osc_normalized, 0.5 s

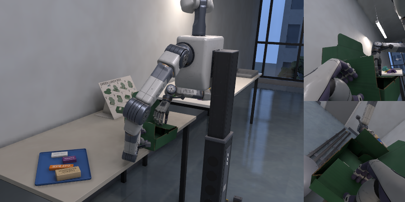R 288 -99 876, 1 4 -100, 0 100 4, 37, tips 21 21 124, 20 73 125, 4 73 125, -12 74 122, -27 77 109. L 274 148 866, 0 -92 -38, -54 32 -78, 40, tips 15 -20 124, 21 -74 126, 4 -74 125, -12 -75 122, -27 -77 109. Base. Camera -541 1512 1509, 48 -84 -26, -86 -50 3

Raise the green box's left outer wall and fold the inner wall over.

[0.000, 0.000, 0.000, 0.000, 0.000, 0.000, 0.22, 0.000, 0.000, 0.000, 0.000, 0.000, 0.000, 0.000, 0.000, 0.000, 0.000, 0.000, 0.000, 0.000, 0.000, 0.000, 0.082, -0.127, 0.138, 0.100, -0.551, -0.338, 0.16, 0.000, 0.000, 0.000, -0.001, 0.007, 0.003, 0.000, 0.000, 0.000, 0.000, 0.000, 0.000, 0.000, 0.000, 0.000, 0.000, 0.000, 0.000]
